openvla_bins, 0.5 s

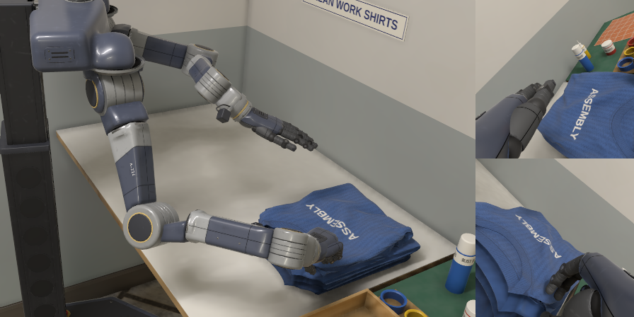R 176 234 1275, 14 70 70, 57 -64 51, 22, tips 15 28 124, 23 65 125, 6 65 125, -10 40 66, -21 39 60. L 87 1 1423, 17 88 45, -98 12 15, 30, tips 55 -104 75, 27 -144 97, 4 -153 102, -17 -144 98, -40 -123 85. Base. Camera 1692, 7 -88 -47

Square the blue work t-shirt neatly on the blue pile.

128 109 117 122 126 131 57 128 128 128 128 128 128 128 128 128 128 128 128 128 128 128 128 128 128 128 128 128 80 128 128 128 128 128 128 128 128 128 128 128 128 128 128 128 128 128 128
